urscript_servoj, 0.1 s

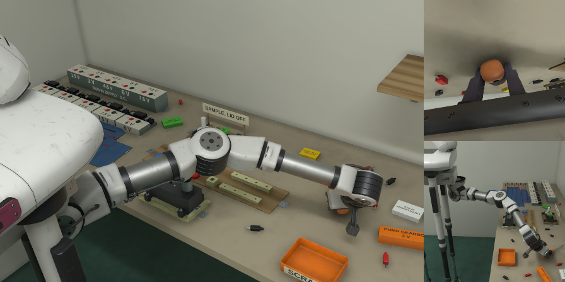R joints 28 95 115 51 107 89 -113, 782 -451 16, 53 35 -77, -54 84 1, 33. Torso joints 572. Camera -229 -677 892, 72 44 -55, 49 -87 -6
servoj([0.4934, 1.6649, 1.9995, 0.8837, 1.8595, 1.5618, -1.9716])
rq_move(177)
set_torso([0.572])

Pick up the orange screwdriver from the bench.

servoj([0.4945, 1.6580, 1.9949, 0.8771, 1.8648, 1.5655, -1.9678])
rq_move(181)
set_torso([0.598])
